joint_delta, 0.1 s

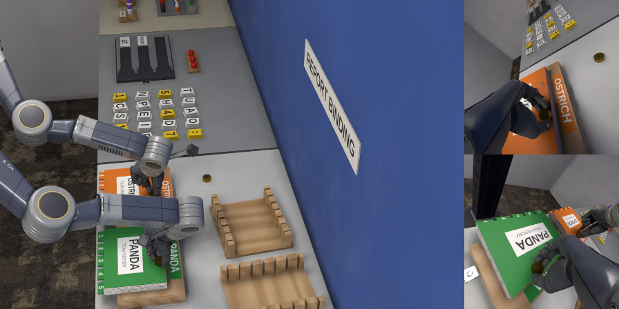R joints 26 59 -79 35 97 -86 -117, 512 -183 930, 0 0 -100, -51 86 0, 19, tips 15 29 125, 24 64 126, 6 63 126, -10 40 66, -22 39 60. L joints -47 58 72 34 -89 -92 123, 509 77 931, 0 -1 -100, 27 -96 1, 20, tips 15 -29 125, 24 -63 126, 6 -64 126, -10 -40 66, -21 -39 59. Torso joints 766. Base. Camera 520 -1451 2135, 11 81 -58, 99 -14 0

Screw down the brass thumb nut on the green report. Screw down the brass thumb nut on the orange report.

R602457500629469595684482t504531486i497481493m500483491r500500497l501500497 L395444505646515592296481t505462481i496521491m499518490r500500498l500500497 T501 B500500500
